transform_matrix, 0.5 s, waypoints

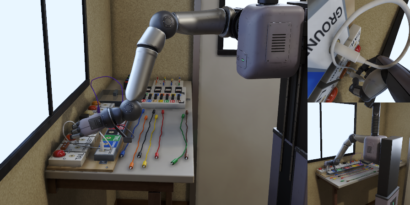R 642 -48 64, 59 -65 -48, 76 65 4, 2, tips 14 28 91, 16 47 92, 6 38 53, -8 36 47. Base. Camera 586 1248 543, -14 -95 -28, -99 15 0
matrix: -0.282 0.757 0.589 0.642 0.387 0.652 -0.652 -0.048 -0.878 0.044 -0.476 0.064; gripper: 0.002; thumb: 0.014 0.028 0.091; index: 0.016 0.047 0.092; middle: 0.006 0.038 0.053; ring: -0.008 0.036 0.047
base: 0.000 0.000 0.000

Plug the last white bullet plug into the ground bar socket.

matrix: -0.224 0.753 0.619 0.644 0.397 0.651 -0.647 -0.048 -0.890 0.101 -0.445 0.050; gripper: 0.000; thumb: 0.016 0.033 0.088; index: 0.017 0.042 0.090
